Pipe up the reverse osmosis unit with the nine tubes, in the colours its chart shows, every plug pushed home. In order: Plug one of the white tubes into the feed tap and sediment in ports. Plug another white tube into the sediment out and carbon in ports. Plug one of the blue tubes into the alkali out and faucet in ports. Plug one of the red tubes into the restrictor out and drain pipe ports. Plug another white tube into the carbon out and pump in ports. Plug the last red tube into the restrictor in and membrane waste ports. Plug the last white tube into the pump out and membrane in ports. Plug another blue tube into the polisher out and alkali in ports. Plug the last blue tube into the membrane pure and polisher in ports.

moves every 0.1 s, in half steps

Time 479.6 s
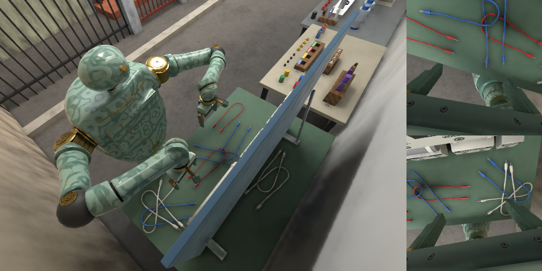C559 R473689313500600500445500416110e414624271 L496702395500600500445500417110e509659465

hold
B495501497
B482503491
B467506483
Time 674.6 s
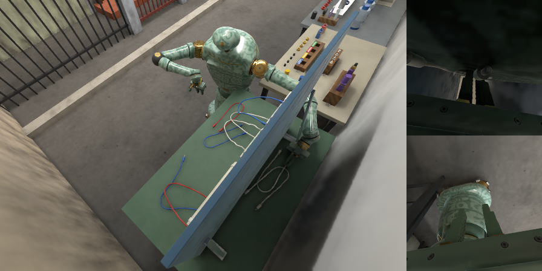C559 R480785516509598515415500552030e410716537 L603762350440551439571500430005e645727455

hold
hold
L502498500500502500500
L504494504502504498500
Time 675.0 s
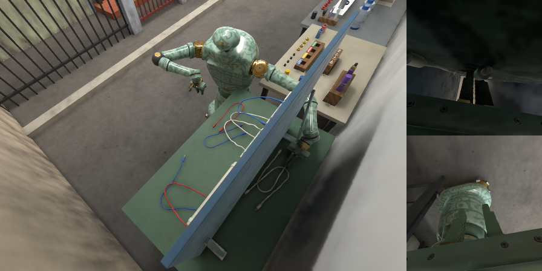C559 R480785516509598515415500552030e410716537 L603762350439551439571500429005e645727455

L510488508502506498500
L520476514504510496500
L530468522506514494500
L541462531508514492500
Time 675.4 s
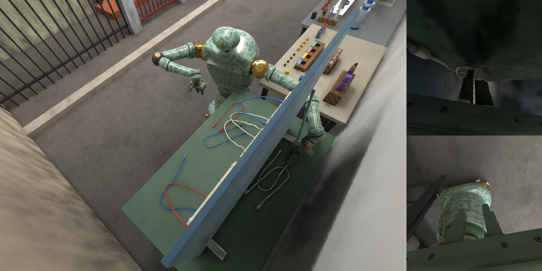C559 R480785516509598515415500552030e410716537 L607758353437555445566500425005e645726455

L549456537508512492500
L557454543510506490500
L563456549510502488500
L565458551510500488500
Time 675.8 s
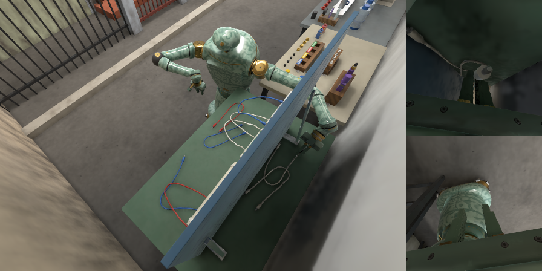C559 R480785516509598515415500552030e410716537 L619749361439563452562500421005e649721460

L567458551510498488500
L567458551510496488500
L565460551510496488500e516484526
L563460543508494492500e510488522
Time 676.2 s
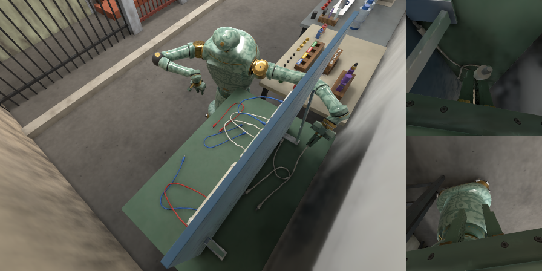C559 R479785516509598515415500552030e410716537 L633741372446571455564499423005e653716467

L559464531504488498500e510486522
L546474515500482502500
L538476503494480506500
L526486498492482506500
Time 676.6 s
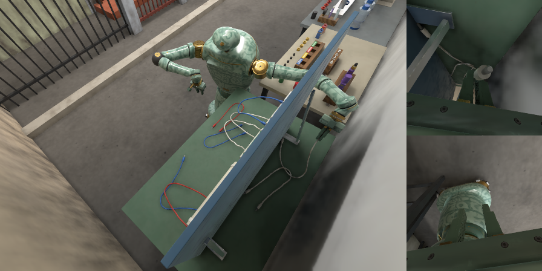C559 R480785516509598515415500552030e410716537 L644734376451571449572500431005e655713472

L514494494494486504500
L506496496
L502496498498498502500
L500498500
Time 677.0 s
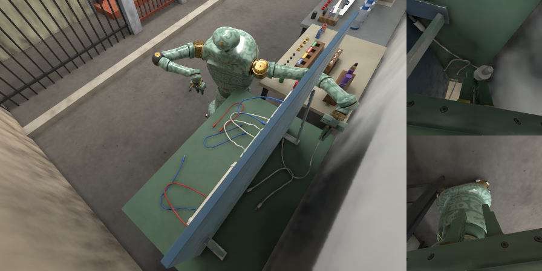C559 R480785516509598515415500552030e410716537 L646734375453569444576500436005e656712474

hold
hold
hold
hold
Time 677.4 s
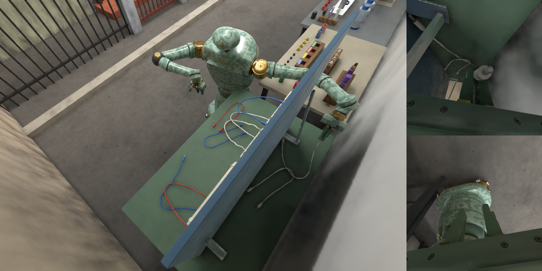C559 R480785516509598515415500552030e410716537 L646734375453568444577500436005e656712474

R500498500 L500498502
R500490502e502484504 L500490502e500488502
R500480502e506464508 L500478502e502474504
R502468502498500500500e510450512 L502464504498500500500e504462506
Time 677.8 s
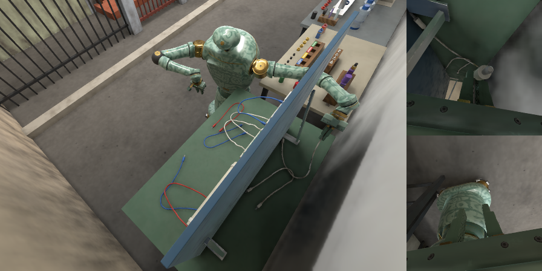C559 R479783516509598515415500552030e410713538 L646732375453568444576500436005e656709475

R502458502e512440516 L502456504e504456506
R500450500e512434518 L502450502e502454502
R500446500e512432518 L502444502e502458498
R500450502e512442518 L500450502e502464500
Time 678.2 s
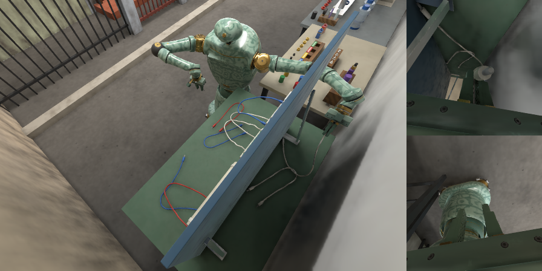C559 R480773516509599515415500552030e413699541 L646721375453568444576500435005e657700475

R500456502e512448516 L500456502e502466500
R500462502e510454514 L500460502e502468500
R500462500e510456512 L500462500e502472498
R500462500e510456512 L500462500e502472498
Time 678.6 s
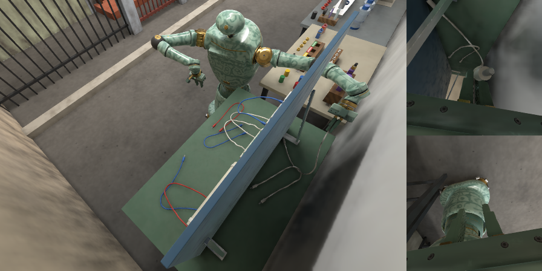C559 R480764517509598515415500552030e415688545 L646712375453568444576500435005e657693475

R500462500e510456512 L502462502e502472498
R500464502e510456512 L500462502e500474498
R502466502e510460510 L500466500e500476498
R500462500e510458512 L500464500e498478496
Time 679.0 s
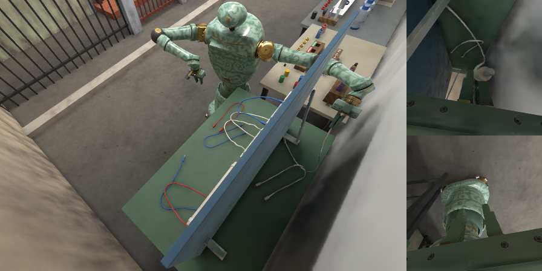C559 R480756517509598515415500552030e417679547 L646705375453568444576500435005e657688474

R500458500e510452512 L500458500e496478492
R500460502e510454512 L500460502e496480492
R500464500e510458510 L500466500e496480494
R500462500e510456510 L500462500e494480492
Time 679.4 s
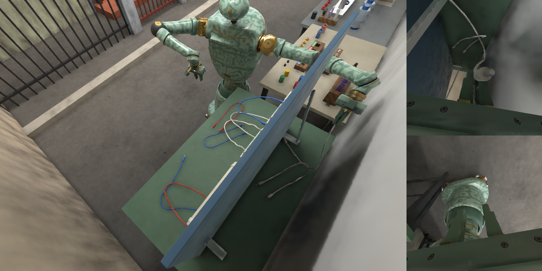C559 R480748516509598515415500552030e420669549 L646697375453568444576500435005e656683473

R500462500e510456510 L500460500e492478490
R500460502e510454510 L500460500e490474490
R500458500e510450510 L498458500e490468490
R500458500e512450508 L500460500502500500500e490464494
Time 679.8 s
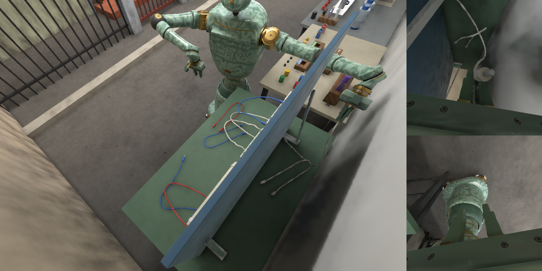C559 R480739516509598515415500552030e422659552 L646688375453568444576499435005e654678471

R500468500e510458506 L500470500e492466498
R500480500e508470504 L498480498e496476500
Re504482502
Le498500498
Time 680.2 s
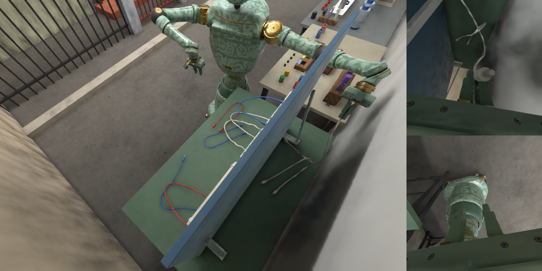C559 R480735516509598515415500552030e424653552 L646684375453568444576500435005e653672470

R498496500500500500500
hold
R500496500
hold
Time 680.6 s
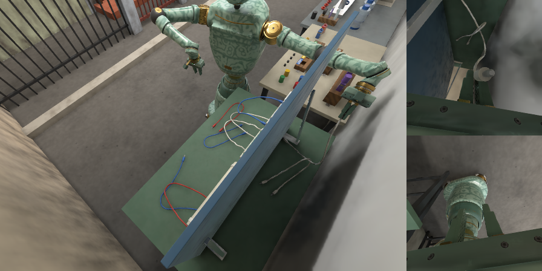C559 R479735516509598515415500552030e424653552 L646684375453568444576500435005e653673470

hold
hold
hold
R500494502 L500494502
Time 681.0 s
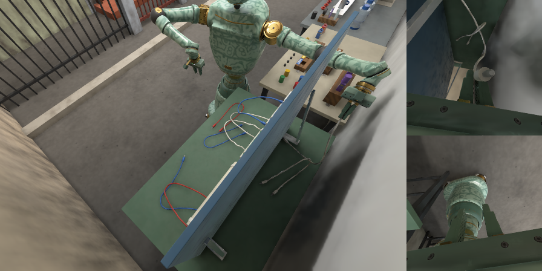C559 R480735516509598515415500552030e424653552 L646684375453568444576500435005e653673470

R500486502e504484502 L500486502e498490500
R500478502e506472504 L500476502e498480502
R502468502e508464506 L502466504e496472502
R500460502e508458508 L502460504e494466498
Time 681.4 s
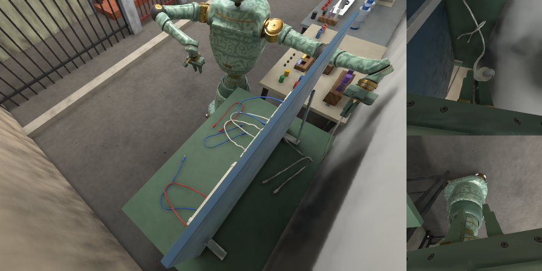C559 R480730516509598515415500552030e425648553 L646679375453568444576500435005e652669470

R500452500e510450510 L500452502e492458498
R500450502e508450510 L500448502e490456494
R500452502e508452510 L500450500e490456496
R500458500e506458508 L500458500e494458500
